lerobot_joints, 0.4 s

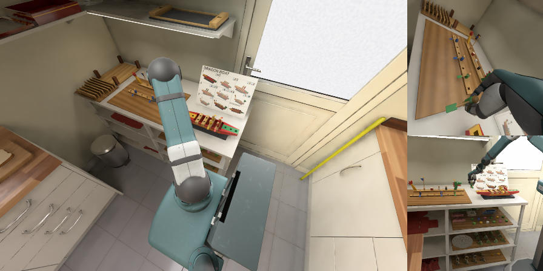R joints 48 46 92 5 1, 508 -469 974, 1 1 -100, 66 -75 0, 7, tips 15 31 124, 16 60 126, 7 44 63. Torso joints 730. Base. Head -65 55. Camera -29 108 1671, 24 -52 -82, -91 -42 0
{"j1.pos": 47.7, "j2.pos": 46.1, "j3.pos": 92.2, "j4.pos": 4.7, "j5.pos": 0.9, "grip.pos": 7, "thumb_x.pos": 15.3, "thumb_y.pos": 30.7, "thumb_z.pos": 124.1, "index_x.pos": 15.5, "index_y.pos": 60.0, "index_z.pos": 125.5, "middle_x.pos": 6.6, "middle_y.pos": 44.4, "middle_z.pos": 62.9, "t1.pos": 729.6, "forward.pos": 0.0, "left.pos": 0.0, "turn_left.pos": 0.0, "pan.pos": -65.0, "tilt.pos": 55.1}

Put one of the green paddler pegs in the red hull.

{"j1.pos": 47.7, "j2.pos": 46.2, "j3.pos": 92.1, "j4.pos": 4.7, "j5.pos": 0.9, "grip.pos": 0, "thumb_x.pos": 15.5, "thumb_y.pos": 38.6, "thumb_z.pos": 122.2, "index_x.pos": 17.0, "index_y.pos": 52.3, "index_z.pos": 122.9, "middle_x.pos": 6.5, "middle_y.pos": 44.4, "middle_z.pos": 62.8, "t1.pos": 729.6, "forward.pos": -121.1, "left.pos": 0.0, "turn_left.pos": 0.0, "pan.pos": -65.0, "tilt.pos": 55.1}
